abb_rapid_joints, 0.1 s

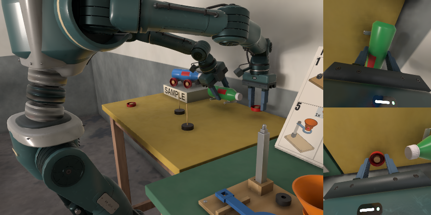R joints 79 33 -98 52 -89 74 -152, 594 -301 43, 0 0 -100, 15 99 0, 43. L joints 82 -17 -112 42 71 -53 -26, 600 -139 64, 49 -11 -86, 86 -12 50, 48. Torso joints 412. Base. Camera -246 -793 353, 59 74 -31, 77 -64 -6
T_ROB_R: MoveAbsJ [79.4,32.7,-97.7,52.2,-89.0,74.0,-151.7], vmax, fine, tool0;
T_ROB_R: g_MoveTo 42.6;
T_ROB_L: MoveAbsJ [81.6,-17.1,-111.6,42.4,71.2,-52.9,-25.8], vmax, fine, tool0;
T_ROB_L: g_MoveTo 48.2;
Set_torso [412.5];
Set_base [0.0,0.0,0.0];

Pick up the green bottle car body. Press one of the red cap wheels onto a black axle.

T_ROB_R: MoveAbsJ [82.7,37.8,-98.6,66.6,-89.9,76.3,-148.7], vmax, fine, tool0;
T_ROB_R: g_MoveTo 31.7;
T_ROB_L: MoveAbsJ [85.3,-10.7,-106.7,50.1,76.5,-57.9,-24.5], vmax, fine, tool0;
T_ROB_L: g_MoveTo 46.6;
Set_torso [415.2];
Set_base [0.0,0.1,0.0];
